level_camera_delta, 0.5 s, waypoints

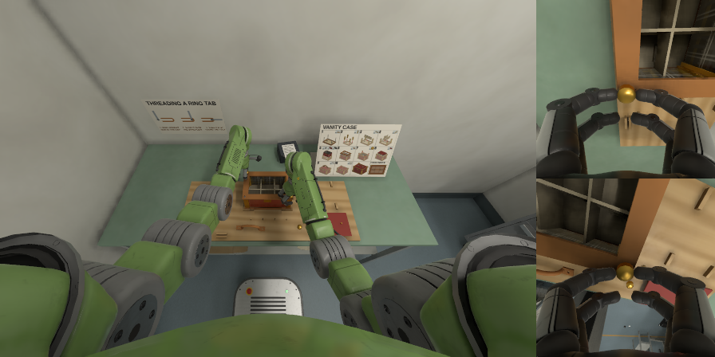R 112 742 379, 3 100 -6, 95 -1 32, 21, tips 18 -19 130, 18 18 131, -18 15 130, -18 -15 130. L -129 745 533, -7 100 0, -4 0 -100, 20, tips 18 19 131, 18 -17 131, -18 -15 130, -18 15 131. Base. Head 0 56. Camera 877, 0 83 56, 100 0 0

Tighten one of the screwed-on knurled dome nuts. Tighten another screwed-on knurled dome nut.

R481501504500621500482t500508497i500488494m500490495r500510495 L511501515500621499483t500492496i500511494m500510495r500490495 B500500500 E501500
